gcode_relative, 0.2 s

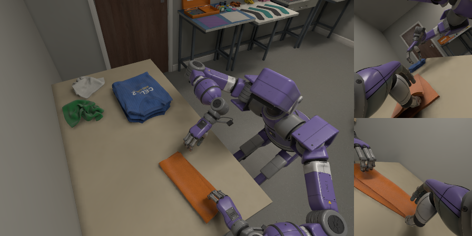R 510 -81 902, 25 4 -97, 95 17 26, 41, tips 15 19 124, 21 75 126, 4 75 125, -13 75 122. L 547 168 841, 0 -61 -79, 0 79 -61, 37, tips 15 -21 125, 21 -73 125, 4 -73 125, -12 -74 122. Base. Camera 868 369 1697, -34 -59 -73, -88 48 2

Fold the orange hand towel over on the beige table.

T1 G91 G1 X0.0 Y0.0 Z0.0 A0.0 B0.0 C0.0 S40.8
T2 G91 G1 X-2.2 Y0.0 Z1.1 A0.0 B0.0 C0.0 S37.4
